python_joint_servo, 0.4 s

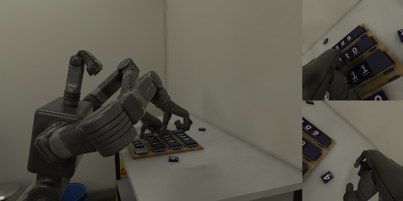R joints 134 49 -90 118 86 -81 59, 489 -151 118, 0 -1 -100, 98 20 0, 27, tips 16 17 107, 16 75 108, 7 44 74, -10 41 66, -21 39 59. L joints 145 20 -108 128 85 -80 116, 420 42 33, 0 0 -100, -98 -18 0, 36, tips 15 -12 111, 15 -82 112, 6 -44 68, -10 -40 61, -22 -40 55. Torso joints 134. Base. Camera 330 -958 404, 8 98 -19, 100 -9 -3
right.servo_j([2.341, 0.863, -1.577, 2.064, 1.507, -1.419, 1.036])
right.gripper.move(0.027)
right.move_thumb(0.016, 0.017, 0.107)
right.move_index(0.016, 0.075, 0.108)
right.move_middle(0.007, 0.044, 0.074)
right.move_ring(-0.010, 0.041, 0.066)
right.move_little(-0.021, 0.039, 0.059)
left.servo_j([2.536, 0.357, -1.893, 2.238, 1.482, -1.400, 2.026])
left.gripper.move(0.036)
left.move_thumb(0.015, -0.012, 0.111)
left.move_index(0.015, -0.082, 0.112)
left.move_middle(0.006, -0.044, 0.068)
left.move_ring(-0.010, -0.040, 0.061)
left.move_little(-0.022, -0.040, 0.055)
torso.move(0.134)
base.move(0.000, 0.000, 0.000)

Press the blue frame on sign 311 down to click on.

right.move_thumb(0.016, 0.018, 0.107)
right.move_middle(0.007, 0.044, 0.073)
right.move_ring(-0.010, 0.040, 0.065)
left.servo_j([2.539, 0.382, -1.897, 2.251, 1.478, -1.401, 2.014])
left.gripper.move(0.021)
left.move_thumb(0.017, -0.022, 0.108)
left.move_index(0.016, -0.076, 0.110)
left.move_middle(0.006, -0.043, 0.074)
left.move_ring(-0.010, -0.040, 0.066)
left.move_little(-0.021, -0.039, 0.060)
